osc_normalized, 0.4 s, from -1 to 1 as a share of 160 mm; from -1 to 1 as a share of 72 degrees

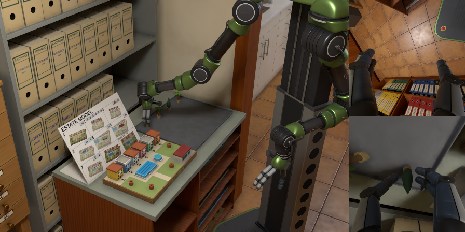R 381 -636 830, 0 0 -100, 61 79 0, 35, tips 0 -26 146, 12 26 147, -12 25 147. L 236 215 923, 43 0 -90, -90 1 -43, 126, tips 0 75 145, 12 -74 147, -12 -74 147. Base. Camera 1261 1211 2095, -42 -74 -52, -87 49 0

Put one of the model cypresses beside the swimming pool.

[0.000, 0.000, 0.000, 0.000, 0.000, 0.000, 0.73, 0.000, 0.043, -0.006, 0.000, -0.033, -0.009, 0.000, -0.045, -0.005, 0.000, 0.000, 0.000, 0.000, 0.000, 0.000, -1.00, 0.000, 0.000, 0.000, 0.000, 0.000, 0.000, 0.000, 0.000, 0.000, 0.000, 0.000, 0.000]
